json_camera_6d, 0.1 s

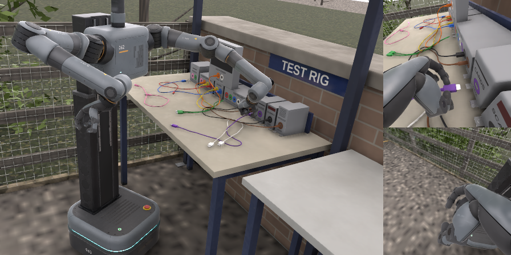R -392 16 1303, -27 96 -4, -74 -18 65, 19, tips 17 22 108, 26 71 109, 6 44 75, -13 40 66. L 305 -64 1852, 30 73 61, 68 28 -67, 3, tips 16 -32 108, 25 -58 110, 6 -45 64, -14 -43 56. Base. Camera 1568, 7 -91 -41
{"right": {"position": [-0.392, 0.016, 1.303], "rotation": [-0.618, -0.201, -0.760, -0.739, -0.182, 0.649], "gripper": 0.019, "thumb": [0.017, 0.022, 0.108], "index": [0.026, 0.071, 0.109], "middle": [0.006, 0.044, 0.075], "ring": [-0.013, 0.040, 0.066]}, "left": {"position": [0.305, -0.064, 1.852], "rotation": [0.664, -0.623, 0.412, 0.683, 0.283, -0.673], "gripper": 0.003, "thumb": [0.016, -0.032, 0.108], "index": [0.025, -0.058, 0.110], "middle": [0.006, -0.045, 0.064], "ring": [-0.014, -0.043, 0.056]}, "base": [0.000, 0.000, 0.000]}

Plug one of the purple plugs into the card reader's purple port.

{"right": {"position": [-0.392, 0.016, 1.303], "rotation": [-0.618, -0.201, -0.760, -0.739, -0.182, 0.649], "gripper": 0.019, "thumb": [0.017, 0.022, 0.108], "index": [0.026, 0.071, 0.109], "middle": [0.006, 0.044, 0.075], "ring": [-0.013, 0.040, 0.066]}, "left": {"position": [0.309, -0.057, 1.857], "rotation": [0.667, -0.626, 0.404, 0.676, 0.280, -0.681], "gripper": 0.000, "thumb": [0.020, -0.052, 0.097], "index": [0.023, -0.039, 0.096], "middle": [0.006, -0.045, 0.064], "ring": [-0.014, -0.043, 0.056]}, "base": [0.000, 0.000, 0.000]}
